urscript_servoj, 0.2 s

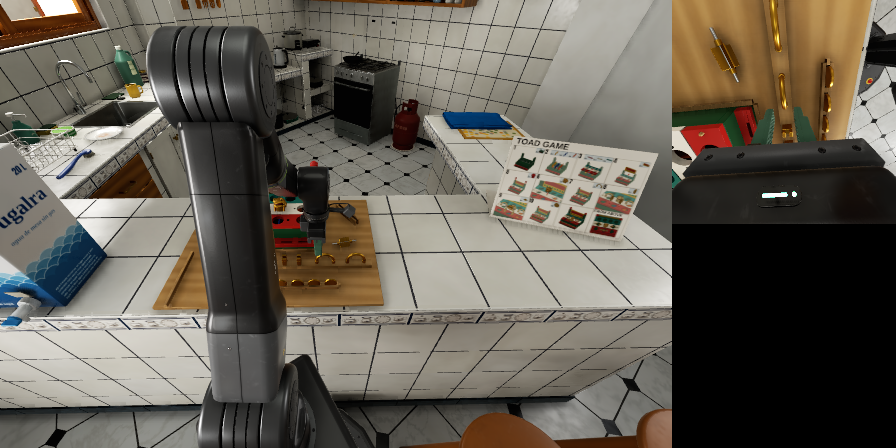R joints 33 33 99 0 49 -91, 387 -286 96, 0 0 -100, -85 52 0, 28. Torso joints 538. Base. Head -32 42. Camera -98 -46 675, 63 -39 -67, -53 -85 0
servoj([0.5684, 0.5732, 1.7201, 0.0039, 0.8469, -1.5921])
rq_move(191)
set_torso([0.538])
set_base([0.000, 0.000, 0.0000])
set_head([-0.5550, 0.7344])

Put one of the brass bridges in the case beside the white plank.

servoj([0.5700, 0.5779, 1.7246, 0.0038, 0.8385, -1.6051])
